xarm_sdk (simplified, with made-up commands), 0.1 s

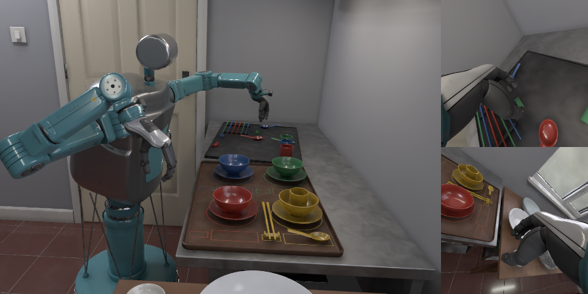R 331 -466 202, 0 0 -100, 94 -34 0, 48, tips 15 15 124, 21 78 126, 4 78 125. L 543 510 106, 7 -4 -100, -25 -97 2, 51, tips 15 -14 124, 21 -80 125, 4 -80 125. Base. Camera 609 -1213 553, -15 93 -34, 98 17 3
right.set_servo_cartesian([330.9, -466.2, 202.3, 179.9, 0.2, 70.3])
right.set_gripper_position(422)
right.move_thumb(15.0, 15.4, 124.4)
right.move_index(20.7, 77.7, 125.8)
right.move_middle(4.0, 78.4, 125.3)
left.set_servo_cartesian([543.5, 510.4, 105.6, 178.8, -4.3, -14.7])
left.set_gripper_position(451)
left.move_thumb(14.7, -14.0, 124.2)
left.move_index(21.0, -79.8, 125.2)
left.move_middle(4.2, -79.9, 125.1)
base.move(0.0, 0.0, 0.0)

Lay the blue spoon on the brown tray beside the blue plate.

right.set_servo_cartesian([331.0, -466.1, 202.3, 179.9, 0.2, 70.3])
right.set_gripper_position(425)
right.move_thumb(15.1, 15.1, 124.4)
right.move_middle(4.0, 78.7, 125.3)
left.set_servo_cartesian([546.2, 565.8, 102.5, 179.4, -3.0, -8.2])
left.set_gripper_position(454)
left.move_thumb(14.8, -13.7, 124.2)
left.move_index(20.9, -80.0, 125.2)
left.move_middle(4.2, -80.0, 125.1)
base.move(0.1, 0.2, 0.0)
